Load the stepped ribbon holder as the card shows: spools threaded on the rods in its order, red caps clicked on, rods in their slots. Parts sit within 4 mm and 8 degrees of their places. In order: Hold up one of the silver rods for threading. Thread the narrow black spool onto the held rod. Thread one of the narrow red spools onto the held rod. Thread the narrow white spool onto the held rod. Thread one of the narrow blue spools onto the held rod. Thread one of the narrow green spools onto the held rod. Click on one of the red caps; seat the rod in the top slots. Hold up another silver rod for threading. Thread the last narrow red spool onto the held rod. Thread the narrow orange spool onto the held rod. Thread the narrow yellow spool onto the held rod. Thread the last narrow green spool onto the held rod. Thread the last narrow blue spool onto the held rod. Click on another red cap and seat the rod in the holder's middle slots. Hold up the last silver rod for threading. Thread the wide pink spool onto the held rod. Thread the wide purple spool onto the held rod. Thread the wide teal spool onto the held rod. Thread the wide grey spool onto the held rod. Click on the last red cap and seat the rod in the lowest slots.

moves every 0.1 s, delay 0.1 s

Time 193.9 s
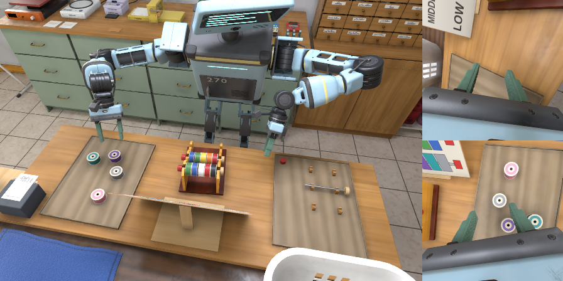C546 R404695436510586451402500480062e374668534 L555707429475584451511552584050e641641472

L551499485510500498500
L551499485510500497500
L550498485510501497500
L550498485510501498500
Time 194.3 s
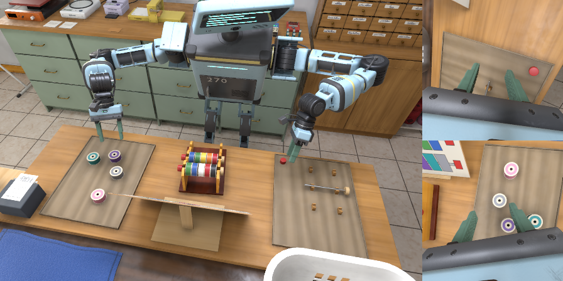C546 R404695436510586451402500480062e374668534 L577706423478591465512539592050e653648486

L551498485509500498500e505502510
L551498485509500497500
L550497485510501497500
L550498485510501498500
